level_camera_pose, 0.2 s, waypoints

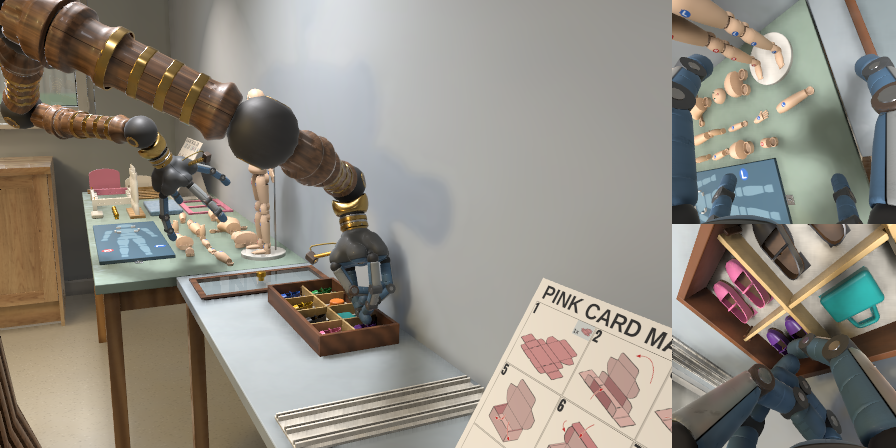R 71 449 1218, 17 91 -37, 91 0 42, 0, tips 0 35 114, 19 0 178, 1 -8 138, 10 0 160. L -385 320 1734, 38 78 49, 70 10 -70, 195, tips 0 110 179, 110 0 179, 0 -110 179, -110 0 179. Base. Camera 500, 0 21 98, 100 0 0
R518612555517591463591500542000t500500500i500500500m500500500r500500500 L404580683538578549570510430195t500500500i500500500m500500500r500500500 B500500500

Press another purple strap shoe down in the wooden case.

R517612555517591463591500541000t500499506i505500503m499492490r511500488 L404580683538578549570510429195
